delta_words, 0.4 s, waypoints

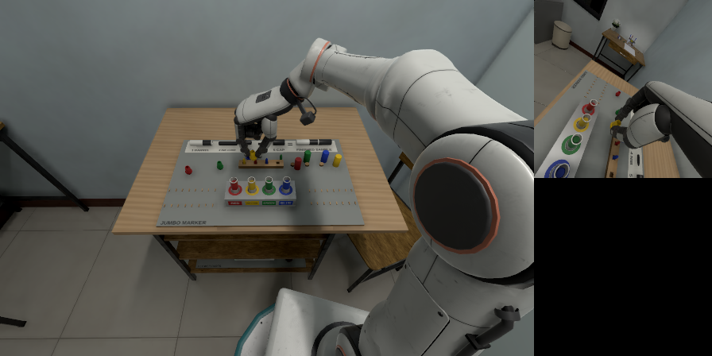R -38 472 493, -8 100 2, -98 -8 15, 0, tips 30 51 177, 31 84 180, 8 51 102, -13 47 96, -27 48 88. Camera 1435, 0 78 63, 100 0 0

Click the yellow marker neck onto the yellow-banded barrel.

R left 5 up 4 near 64 tipnear 1 ccw 10t501510497i499491498m500500500r500500499l501501500
